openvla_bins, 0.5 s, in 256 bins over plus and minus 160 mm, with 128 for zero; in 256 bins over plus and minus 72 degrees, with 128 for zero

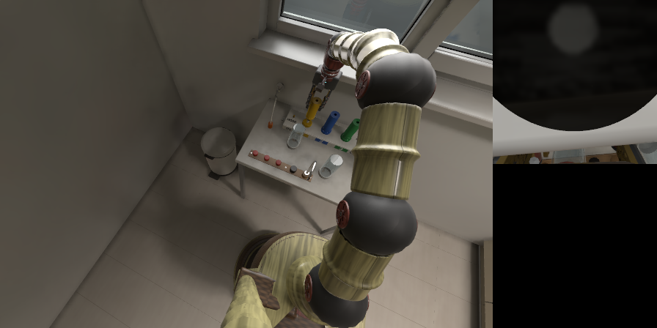R 311 -269 922, 0 43 90, 87 44 -21, 40. Base. Camera 1612, 0 -43 -90

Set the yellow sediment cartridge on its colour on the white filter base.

128 134 141 128 128 128 66 128 128 128
